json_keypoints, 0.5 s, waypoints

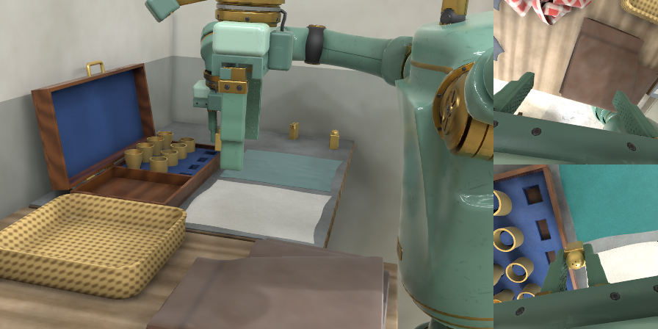R 533 -264 92, -3 -17 -98, -100 9 1, 23. L 396 386 259, 0 0 -100, 0 -100 0, 110. Base. Camera 317 954 411, 12 -95 -29, -99 -14 5
{"right": {"points": [536.1, -243.4, 210.5, 554.4, -265.8, 92.0, 511.3, -262.1, 92.5]}, "left": {"points": [396.3, 385.4, 379.3, 396.3, 320.5, 259.2, 396.2, 450.5, 259.3]}, "base": [0.0, 0.0, 0.000]}

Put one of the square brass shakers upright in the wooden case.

{"right": {"points": [586.4, -171.9, 203.6, 602.0, -193.5, 85.2, 565.8, -190.4, 85.5]}, "left": {"points": [396.0, 385.5, 379.3, 396.1, 320.6, 259.2, 396.0, 450.6, 259.3]}, "base": [0.0, 0.5, 0.000]}
